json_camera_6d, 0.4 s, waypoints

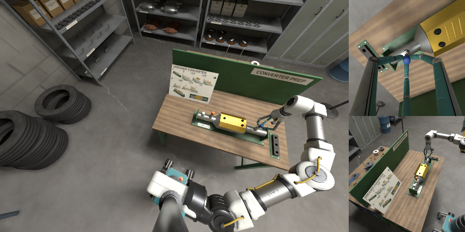R 653 71 869, 1 46 89, -21 -87 45, 22, tips 0 -17 199, 15 9 200, -15 8 200. Base. Camera 991, -1 -46 -89
{"arm": {"position": [0.653, 0.071, 0.869], "rotation": [-0.978, 0.187, -0.089, -0.207, -0.869, 0.450], "gripper": 0.022, "thumb": [0.000, -0.017, 0.199], "index": [0.015, 0.009, 0.200], "middle": [-0.015, 0.008, 0.200]}, "base": [0.000, 0.000, 0.000]}

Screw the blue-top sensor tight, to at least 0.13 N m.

{"arm": {"position": [0.652, 0.071, 0.870], "rotation": [-0.334, 0.839, -0.430, -0.942, -0.294, 0.159], "gripper": 0.032, "thumb": [0.000, -0.023, 0.199], "index": [0.020, 0.012, 0.200], "middle": [-0.019, 0.011, 0.200]}, "base": [0.000, 0.000, 0.000]}
